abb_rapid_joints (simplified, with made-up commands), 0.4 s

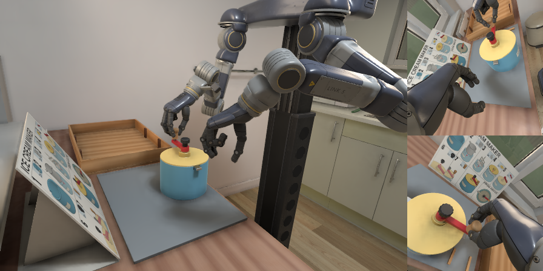R joints 19 13 -61 115 -16 -91 39, 419 -41 187, 6 -1 -100, 100 2 6, 11, tips 14 35 123, 25 59 125, 7 61 125, -10 43 56, -22 42 51. L joints 78 60 -85 102 85 -72 -42, 428 248 218, 0 0 -100, -50 87 0, 41, tips 15 -19 124, 23 -75 126, 6 -75 125, -10 -40 66, -21 -39 60. Torso joints 693. Base. Camera 772 688 445, -51 -80 -31, -85 52 5
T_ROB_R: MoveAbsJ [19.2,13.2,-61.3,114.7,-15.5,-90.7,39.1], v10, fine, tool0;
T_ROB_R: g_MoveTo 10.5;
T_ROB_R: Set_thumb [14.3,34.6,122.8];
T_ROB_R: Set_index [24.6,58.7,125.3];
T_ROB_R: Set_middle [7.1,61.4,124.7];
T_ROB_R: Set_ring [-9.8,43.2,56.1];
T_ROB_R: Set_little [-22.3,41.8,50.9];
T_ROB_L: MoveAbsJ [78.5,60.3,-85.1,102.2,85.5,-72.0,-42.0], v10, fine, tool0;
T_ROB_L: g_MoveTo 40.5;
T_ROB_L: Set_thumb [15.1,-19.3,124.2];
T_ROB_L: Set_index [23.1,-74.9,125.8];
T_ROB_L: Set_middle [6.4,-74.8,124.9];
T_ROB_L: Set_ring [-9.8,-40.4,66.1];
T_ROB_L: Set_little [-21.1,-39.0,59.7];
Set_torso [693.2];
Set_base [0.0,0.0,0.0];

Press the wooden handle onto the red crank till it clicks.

T_ROB_R: MoveAbsJ [19.5,12.5,-61.4,114.2,-15.9,-89.7,38.9], v20, fine, tool0;
T_ROB_R: g_MoveTo 0.2;
T_ROB_R: Set_thumb [15.3,43.6,119.8];
T_ROB_R: Set_index [23.5,53.6,123.3];
T_ROB_R: Set_middle [6.8,56.3,122.7];
T_ROB_R: Set_ring [-9.9,43.3,55.9];
T_ROB_R: Set_little [-22.1,41.8,50.8];
T_ROB_L: Set_thumb [15.7,-19.0,124.2];
T_ROB_L: Set_index [23.1,-74.8,125.8];
T_ROB_L: Set_middle [6.4,-74.7,124.9];
T_ROB_L: Set_ring [-9.8,-40.2,65.5];
T_ROB_L: Set_little [-20.9,-38.9,59.6];
Set_base [-0.1,-0.1,0.0];
